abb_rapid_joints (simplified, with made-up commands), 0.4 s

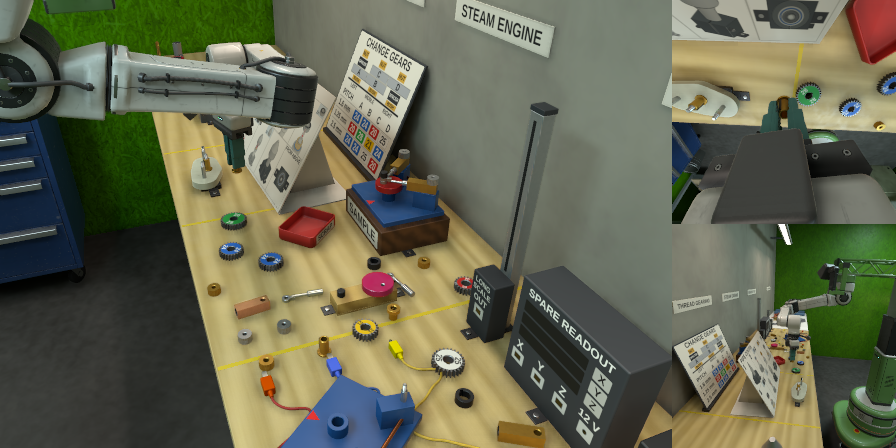R joints 0 76 -95 90 -104 86 -104, 652 362 127, 0 -1 -100, 27 -96 1, 15. Torso joints 527. Base. Camera 477 -788 683, 29 79 -54, 94 -34 0
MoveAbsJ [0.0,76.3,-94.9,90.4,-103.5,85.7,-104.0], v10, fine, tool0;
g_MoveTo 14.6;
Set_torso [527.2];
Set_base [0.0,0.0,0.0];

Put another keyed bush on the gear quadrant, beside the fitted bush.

MoveAbsJ [-17.8,77.0,-91.9,72.3,-101.8,84.3,-116.1], v300, fine, tool0;
g_MoveTo 7.7;
Set_torso [528.2];
